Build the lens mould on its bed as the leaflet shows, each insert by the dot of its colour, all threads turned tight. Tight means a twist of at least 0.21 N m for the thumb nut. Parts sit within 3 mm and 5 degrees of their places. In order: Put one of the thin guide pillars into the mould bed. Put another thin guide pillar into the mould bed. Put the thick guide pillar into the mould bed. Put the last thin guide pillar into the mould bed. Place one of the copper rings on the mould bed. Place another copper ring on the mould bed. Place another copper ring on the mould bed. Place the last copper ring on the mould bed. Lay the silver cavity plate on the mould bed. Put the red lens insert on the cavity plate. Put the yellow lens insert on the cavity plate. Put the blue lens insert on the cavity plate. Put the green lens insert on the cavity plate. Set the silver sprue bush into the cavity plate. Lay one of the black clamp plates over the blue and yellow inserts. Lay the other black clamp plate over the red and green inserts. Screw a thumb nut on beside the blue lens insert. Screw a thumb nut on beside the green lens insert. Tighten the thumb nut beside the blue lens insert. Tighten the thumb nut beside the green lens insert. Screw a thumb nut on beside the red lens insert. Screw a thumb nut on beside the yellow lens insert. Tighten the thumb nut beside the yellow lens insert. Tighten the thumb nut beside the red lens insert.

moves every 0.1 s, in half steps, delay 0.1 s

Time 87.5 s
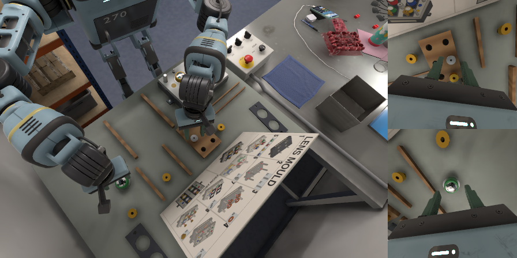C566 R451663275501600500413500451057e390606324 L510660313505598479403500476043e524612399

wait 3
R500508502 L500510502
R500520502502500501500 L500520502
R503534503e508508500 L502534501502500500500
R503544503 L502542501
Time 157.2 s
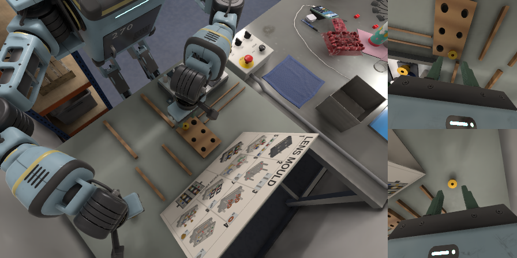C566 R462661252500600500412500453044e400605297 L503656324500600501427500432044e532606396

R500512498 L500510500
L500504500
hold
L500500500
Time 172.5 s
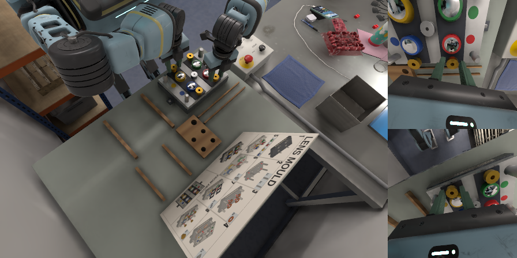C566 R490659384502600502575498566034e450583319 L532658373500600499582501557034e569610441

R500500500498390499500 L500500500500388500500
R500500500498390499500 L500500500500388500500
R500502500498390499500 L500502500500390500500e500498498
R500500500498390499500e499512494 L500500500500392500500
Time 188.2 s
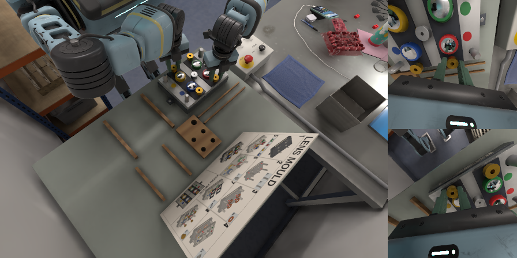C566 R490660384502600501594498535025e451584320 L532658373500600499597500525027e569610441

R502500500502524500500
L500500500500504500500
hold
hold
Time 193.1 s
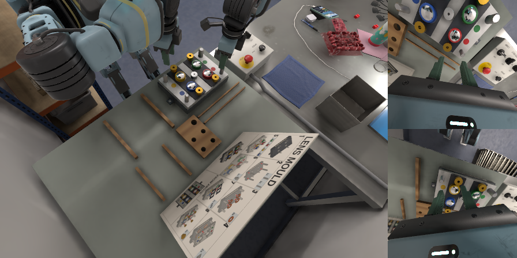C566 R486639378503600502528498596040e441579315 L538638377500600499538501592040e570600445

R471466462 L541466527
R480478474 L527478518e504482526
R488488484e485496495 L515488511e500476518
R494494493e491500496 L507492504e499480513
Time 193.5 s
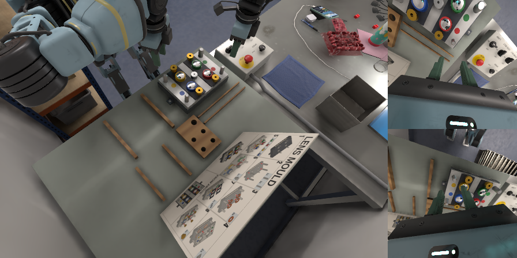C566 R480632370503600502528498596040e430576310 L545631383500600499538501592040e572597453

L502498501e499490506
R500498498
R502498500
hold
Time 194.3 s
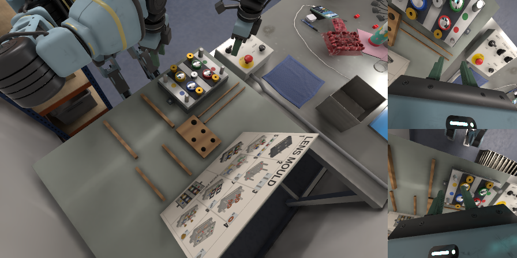C566 R480632370502600502528498596040e429576310 L546631383500600499538501592040e571594454

hold
hold
hold
hold
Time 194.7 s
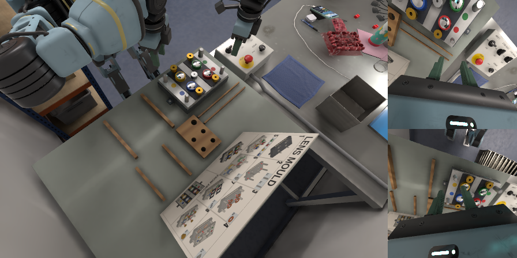C566 R480632370502600502528498596040e429576310 L546631383500600499538501592040e571594454

done
